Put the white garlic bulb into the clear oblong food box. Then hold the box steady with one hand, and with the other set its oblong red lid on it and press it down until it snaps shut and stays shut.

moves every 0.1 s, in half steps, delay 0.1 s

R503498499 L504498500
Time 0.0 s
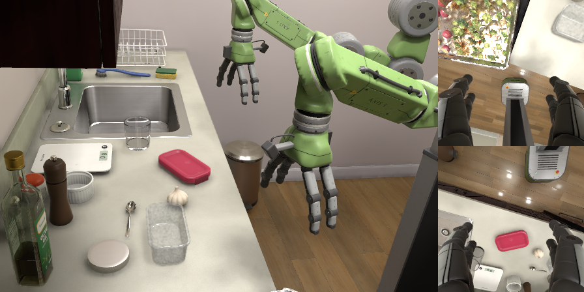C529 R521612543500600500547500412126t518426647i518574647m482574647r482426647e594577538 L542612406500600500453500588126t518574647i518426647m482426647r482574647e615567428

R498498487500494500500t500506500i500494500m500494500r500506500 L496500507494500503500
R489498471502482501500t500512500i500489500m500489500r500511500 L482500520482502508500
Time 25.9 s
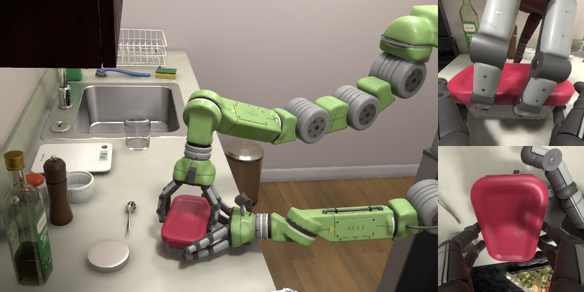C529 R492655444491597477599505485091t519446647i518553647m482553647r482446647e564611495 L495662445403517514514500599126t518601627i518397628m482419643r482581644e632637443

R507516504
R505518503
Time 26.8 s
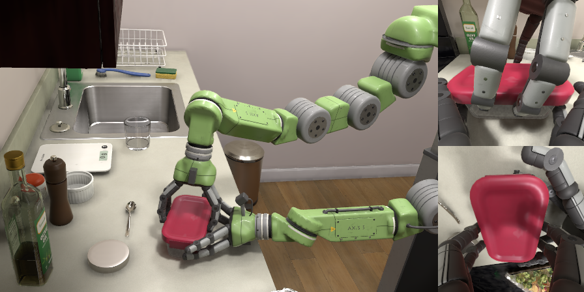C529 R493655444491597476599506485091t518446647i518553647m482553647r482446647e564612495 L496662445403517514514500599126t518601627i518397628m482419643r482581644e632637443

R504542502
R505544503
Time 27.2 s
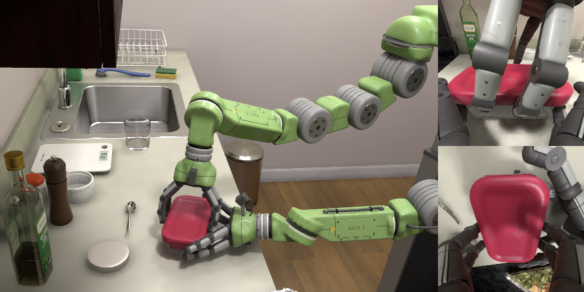C529 R493656444490597476599506485091t518446647i518553646m482553647r482446647e564612496 L496662445403517514515500599126t518601627i518397628m482419643r482580644e632637443

R504522502
R504512502
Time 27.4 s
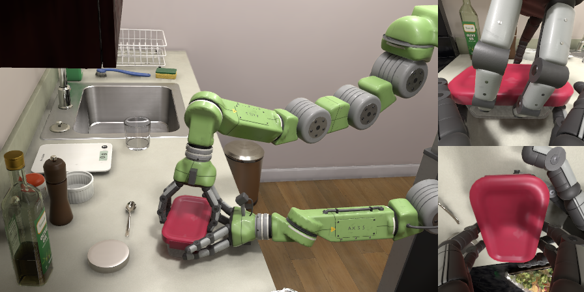C529 R493656444491597476599506485091t518446647i518553646m482553647r482446647e564612495 L496662445403517514514500599126t518601627i518397628m482419643r482581644e632637443

R504504502
R504504500
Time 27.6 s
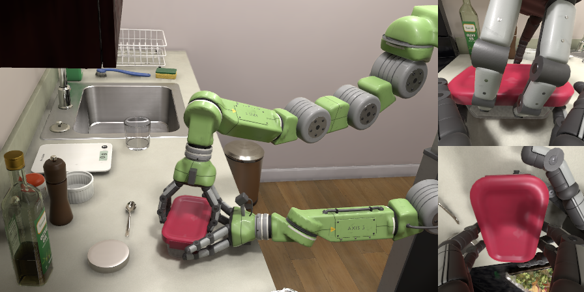C529 R493655444491597477599505485091t518446647i518553647m482553647r482446647e564611495 L496662445403517514514500599126t518601627i518397628m482419643r482581644e632637443

hold
R505504503
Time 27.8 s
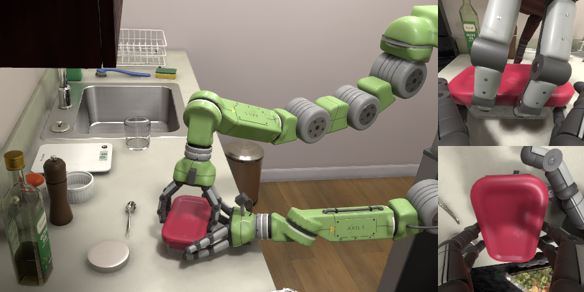C529 R493655444491597477599505485091t518446647i518553647m482553647r482446647e564612495 L496662445403517514514500599126t518601627i518397628m482419643r482581644e632637443

hold
hold
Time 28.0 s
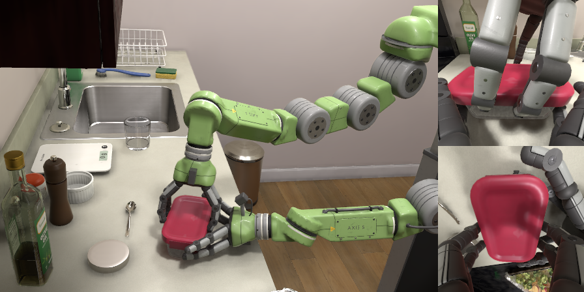C529 R493655444491597477599505485091t518446647i518553647m482553647r482446647e564612495 L496662445403517514514500599126t518601627i518397628m482419643r482581644e632636443

R504502500t500519500i500469498m500469498r500533498
R504500500t500507501i500489501m500489501r500511501
R504498500t500499500i500501500m500501500r500499500
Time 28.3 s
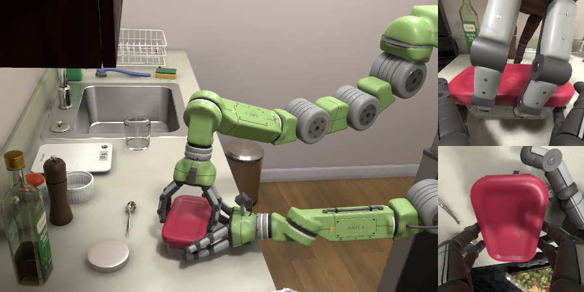C529 R493655444491597477599505485093t518445647i518554647m482553647r482445647e564612495 L496662445403517514514500599126t518601627i518397628m482419643r482581644e633636443

R504496500t500499500i500501500m500501500r500499500
R504490500t500499500i500502500m500502500r500499500
R504478502t500499500i500502500m500502500r500499500
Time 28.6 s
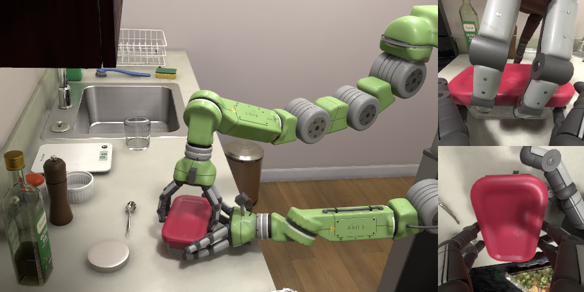C529 R493655444491597477599505485096t518443647i518555647m482555647r482443647e564612495 L495662445403518514514500599126t518601627i518397628m482419643r482581644e633636443

R504462502t500495500i500506500m500505500r500495500
R504452505t500490499i500510500m500510500r500490500
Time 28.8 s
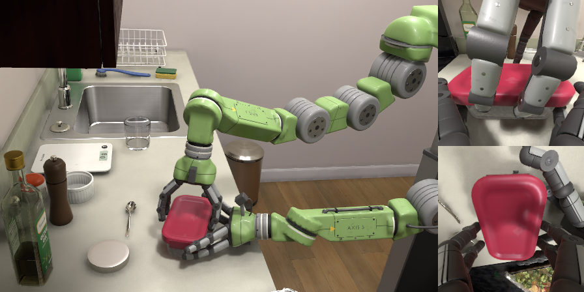C529 R493653444491597477599505485097t518442647i518556647m482556647r482443647e564611495 L495662445403518514514500599126t518601627i518397628m482419643r482581643e633636443

R504442514t500492500r500492500
R502436529499500502500r500496500
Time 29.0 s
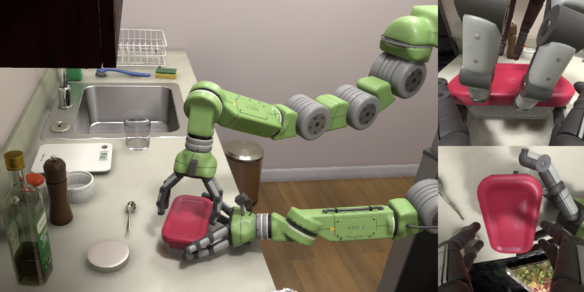C529 R493647445491597477599505485111t518436647i518563647m482562647r482436647e564607495 L495662445403518514515500599126t518601627i518397628m482419643r482581643e633636443

R504444550498500504500 L497500496500498500500
R507456570494500506500 L490500492
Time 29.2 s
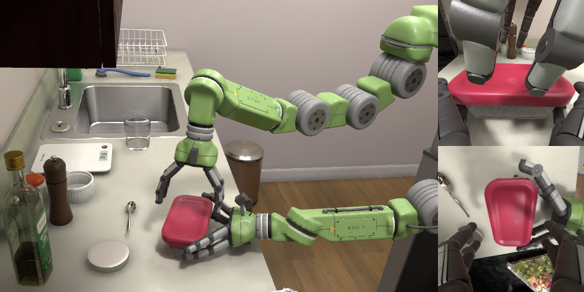C529 R493642447491597477599506485116t518433647i518565647m482565647r482434647e563606496 L495662445403517514515500599126t518601627i518397628m482419643r482581643e633636443

R508466577493500508500 L483498486500496500500
R506470576495500509500 L475498479500494500500
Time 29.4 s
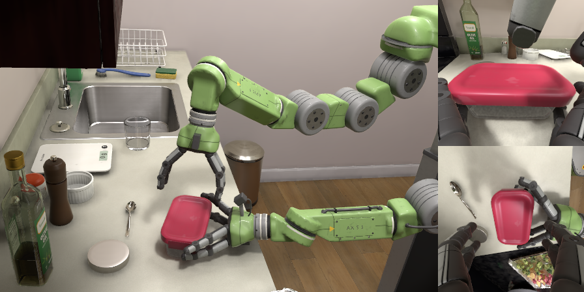C529 R493636456488596474598509485116t518433647i518565647m482565647r482434647e565610503 L494662444402518514514500599126t518601627i518397628m482420644r482582643e630636443

R503474568496500507500 L467498473500492500500
R505478557497500505500 L463498468500490500500
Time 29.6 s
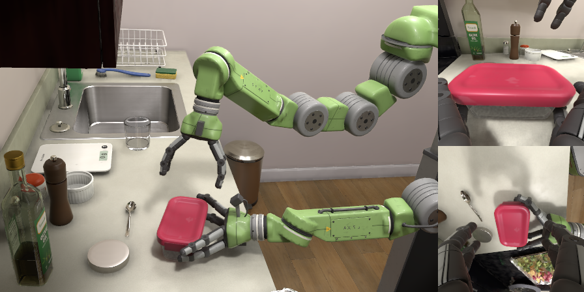C529 R494634461485595473598511484116t518433647i518565647m482565647r482434647e565612505 L492662443402518512512500599126t518601627i518397628m482420644r482582643e629636443

R504482543498500504500 L463498468500490500500
R504486530 L465498472500492500500
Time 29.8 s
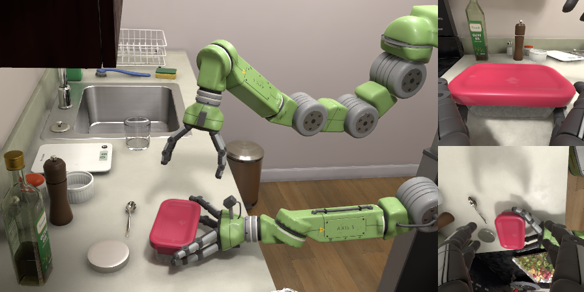C529 R494631469482594471598513484116t518433647i518565647m482565647r482434647e567613510 L487662439402518508508500600126t518601627i518397628m482420644r482582643e623634441

R505492516 L472498476500492500500
L481498480500494500500
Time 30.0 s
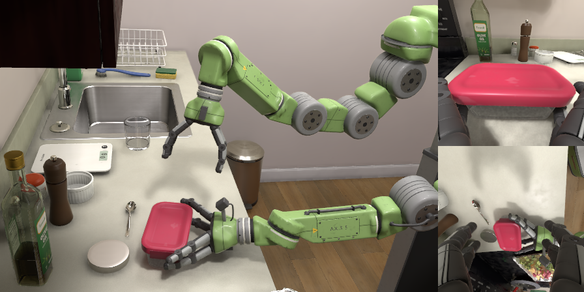C529 R494630472482594471598514484116t518433647i518565647m482565647r482434647e567613511 L483662436402518505505500600126t518601627i518397628m482420644r482582643e619633441

L491498488
hold
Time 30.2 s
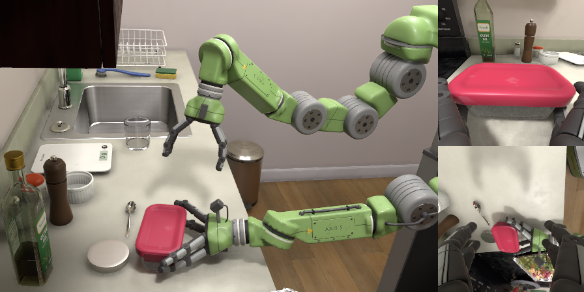C529 R494630472482594471598514484116t518433647i518565647m482565647r482434647e567613511 L481662434402518503503500600126t518601627i518397628m482420644r482582643e617633440

hold
hold
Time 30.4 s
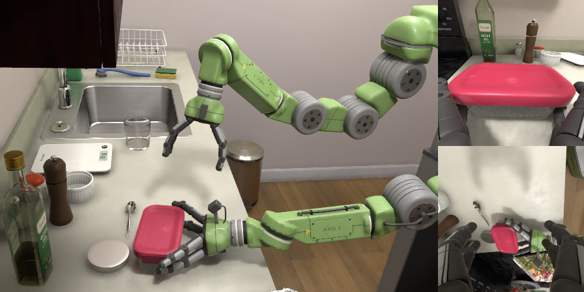C529 R494630472482594471598514484116t518433647i518565647m482565647r482434647e567613511 L480662434402518503503500600126t518601627i518397628m482420644r482582643e617633440

Lm500508503r500493503
Lm500500501r500500501
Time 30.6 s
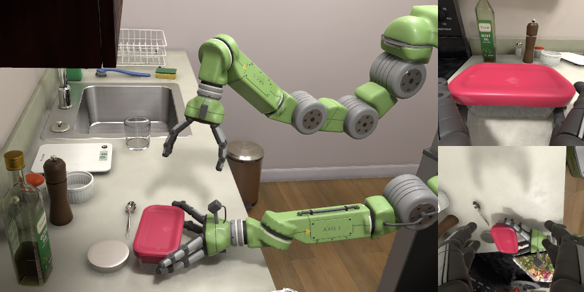C529 R494630472482594471598514484116t518433647i518565647m482565647r482434647e567613511 L480662434402518503503500600126t518601627i518397628m482420644r482582643e617632440

Lm500499499r500501499
L506498501m500499499r500501499
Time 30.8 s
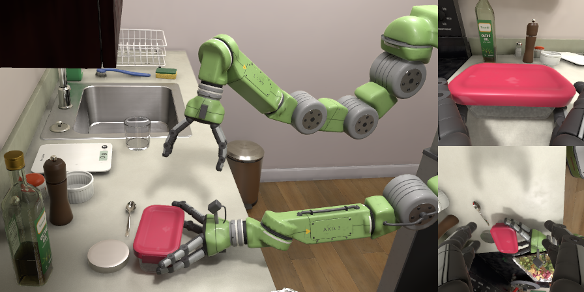C529 R494630472482594471598513484116t518433647i518565647m482565647r482434647e567613511 L480662434402518503503500600126t518601627i518397628m482418643r482583643e617633440

L514498499m500499498r500501498
L528496499m500497498r500503498
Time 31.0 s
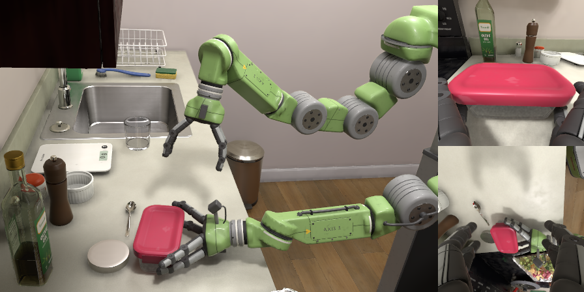C529 R494630472482594471598513484116t518433647i518565647m482565647r482434647e567613511 L481662434402518503503500600126t518601627i518397628m482418642r482583642e618633440

L547490498m500491493r500509493
L563488498i500501500m500486490r500512491
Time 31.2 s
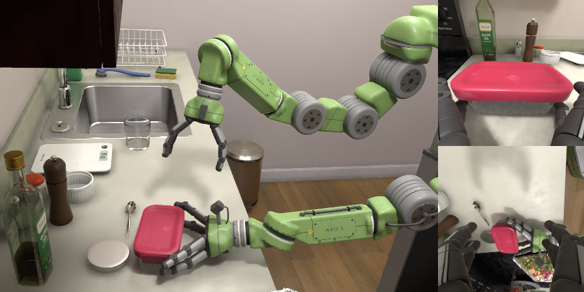C529 R494630472482594471598513484116t518433647i518565647m482565647r482434647e567613511 L484662434402518503503500600126t518601627i518397628m482416641r482585641e622633441

R504496500499500502500 L579484498m500483488r500516489e575516505
L589482496m500487491r500513491
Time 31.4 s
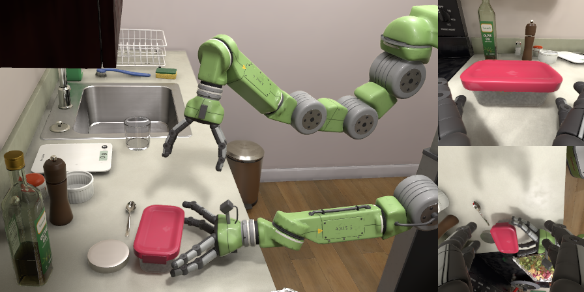C529 R494630472482594471598513484116t518433647i518565647m482565647r482434647e567613511 L490661434402518503503500600126t518601627i518398629m482408635r482592635e630633441

L586482497
L574484498r500502498
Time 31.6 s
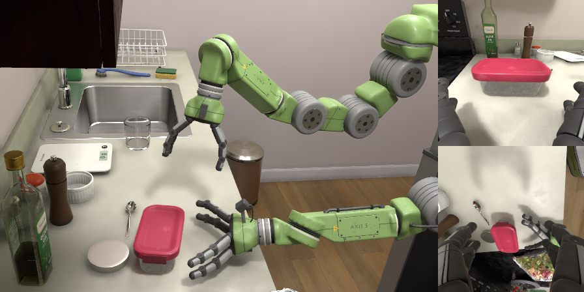C529 R494630472482594470598514484116t518433647i518565647m482565647r482434647e567613511 L500659433402518503503500600126t518601627i518398629m482400630r482601629e639634442

R503498499 L556486499
L540488497
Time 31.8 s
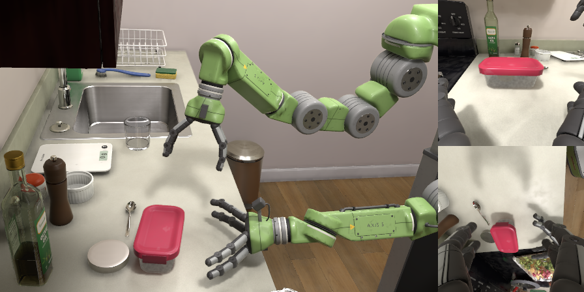C529 R494630472482594470598514484116t518433647i518565647m482565647r482434647e567613511 L507658433402518503503500600126t518601627i518398629m482399630r482602628e645634442

L522492498
hold
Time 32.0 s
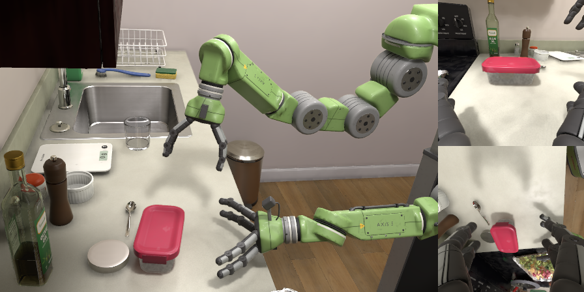C529 R494630472482594471598514484116t518433647i518565647m482565647r482434647e567613511 L510657433402518503503500600126t518601627i518398629m482399630r482602629e647634442

hold
hold
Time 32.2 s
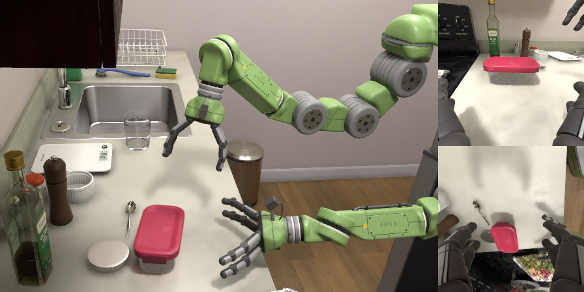C529 R494630472482594471598514484116t518433647i518565647m482565647r482434647e567613511 L510657433402518503503500600126t518601627i518398629m482399630r482601629e648634443

hold
hold
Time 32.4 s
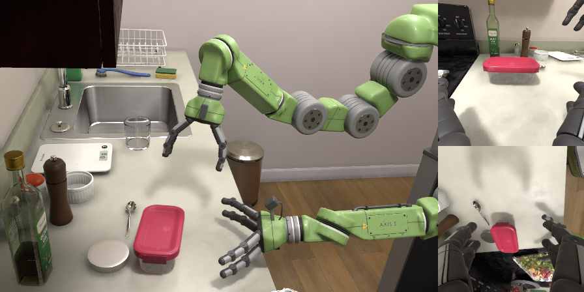C529 R494630472482594471598514484116t518433647i518565647m482565647r482434647e567613511 L510657433402518503503500600126t518601627i518398629m482399630r482601629e648634443

hold
hold
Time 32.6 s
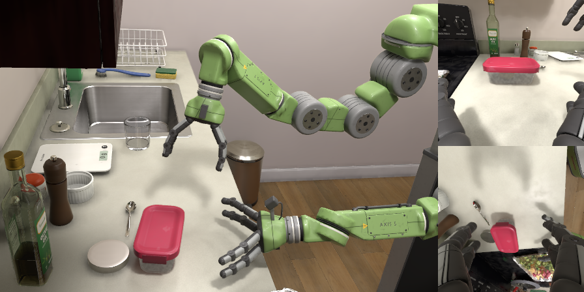C529 R494630472482594471598514484116t518433647i518565647m482565647r482434647e567613511 L510657433402518503503500600126t518601627i518398629m482399630r482601629e648634443

hold
hold
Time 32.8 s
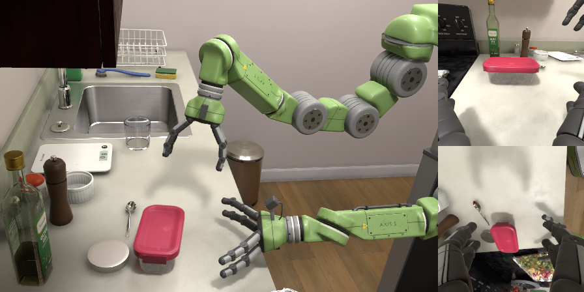C529 R494630472482594471598514484116t518433647i518565647m482565647r482434647e567613511 L510657433402518503503500600126t518601627i518398629m482399630r482601629e648634443

done
